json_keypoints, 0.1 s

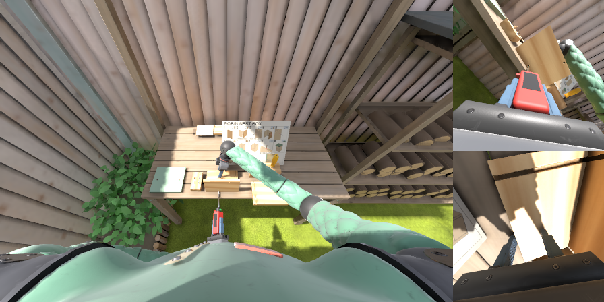R 624 44 785, -22 25 -94, -98 -6 21, 50. L 336 47 770, 100 1 0, 1 -70 71, 42. Base. Head 0 52. Camera 135 2 1643, 61 0 -79, 0 -100 0
{"right": {"points": [650.0, 14.3, 898.0, 658.2, 46.5, 777.5, 590.0, 42.2, 792.0]}, "left": {"points": [215.8, 45.8, 770.0, 336.0, 25.0, 791.7, 335.5, 68.4, 747.6]}, "base": [0.0, 0.0, 0.000], "head": [0.000, 0.906]}

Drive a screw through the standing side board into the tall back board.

{"right": {"points": [642.8, 15.2, 896.2, 648.2, 47.3, 776.0, 583.1, 43.1, 790.5]}, "left": {"points": [225.2, 46.2, 770.2, 345.3, 29.1, 789.0, 345.0, 65.6, 752.0]}, "base": [0.0, -0.1, 0.000]}
